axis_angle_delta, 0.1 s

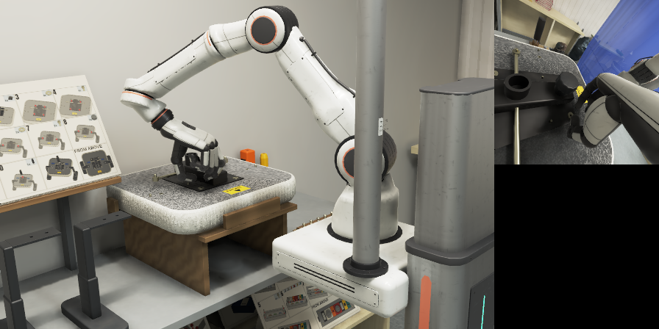R 532 111 273, -3 -4 -100, -66 -75 5, 6, tips 24 46 156, 26 85 157, 9 62 98, -14 58 87, -31 57 79. Base. Camera -692 1026 748, 72 -64 -27, -67 -74 -3

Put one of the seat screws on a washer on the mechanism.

position: 0.0 0.0 1.6; rotation: -0.60 0.55 -0.58 0.2; gripper: 0.5; thumb: 0.0 0.1 0.0; index: -0.1 0.0 0.0; middle: 0.0 0.0 0.3; ring: 0.0 0.0 0.3; little: 0.0 0.0 0.2
base: 0.0 0.0 0.0
